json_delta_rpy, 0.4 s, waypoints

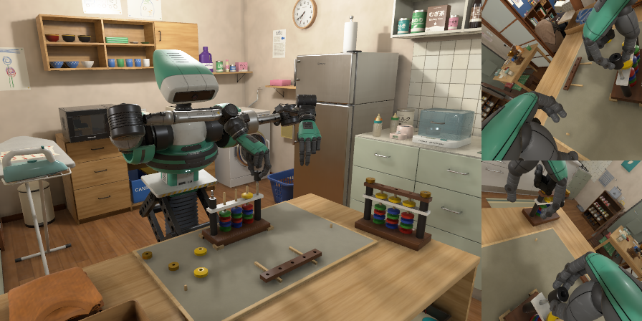R 437 79 204, 0 1 -100, 90 43 0, 16, tips 15 29 124, 23 59 125, 6 62 125, -10 43 55, -22 42 50. L 476 255 229, 0 0 -100, -77 64 0, 54, tips 15 -12 125, 23 -81 126, 6 -81 126, -10 -40 66, -21 -39 59. Base. Camera 1298 -607 557, -78 56 -27, 59 81 -2

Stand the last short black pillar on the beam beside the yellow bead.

{"right": {"position": {"x": -0.8, "y": 0.1, "z": -10.0}, "grip": 0.01, "thumb": {"thumb_x": 0.3, "thumb_y": 10.6, "thumb_z": -2.9}, "index": {"index_x": -0.9, "index_y": -4.0, "index_z": -1.2}, "middle": {"middle_x": 0.7, "middle_y": -6.8, "middle_z": -2.0}, "ring": {"ring_x": -0.1, "ring_y": 0.3, "ring_z": -0.2}, "little": {"little_x": 0.7, "little_y": -0.8, "little_z": 0.7}}, "left": {"position": {"x": -0.1, "y": -0.1, "z": -0.8}, "thumb": {"thumb_x": 0.1, "thumb_y": -0.1, "thumb_z": 0.0}, "index": {"index_x": 0.0, "index_y": -0.2, "index_z": 0.0}, "middle": {"middle_x": 0.0, "middle_y": -0.1, "middle_z": 0.0}, "ring": {"ring_x": 0.0, "ring_y": 0.0, "ring_z": 0.1}, "little": {"little_x": 0.2, "little_y": 0.0, "little_z": 0.0}}}
